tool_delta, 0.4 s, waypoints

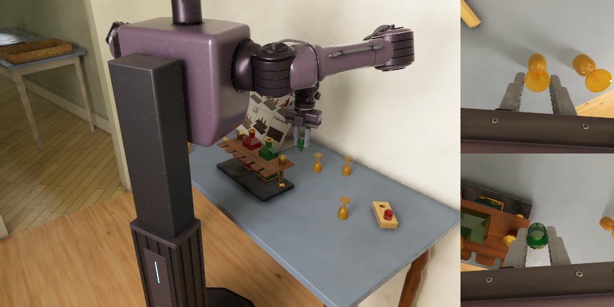R 231 584 1111, 0 100 0, 85 0 -52, 25. L -216 702 1485, 0 100 -1, -6 -1 -100, 33. Base. Camera 780, -1 49 87, 100 3 0

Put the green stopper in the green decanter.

R496401464500500500476 L500500501500500500468 B500500500
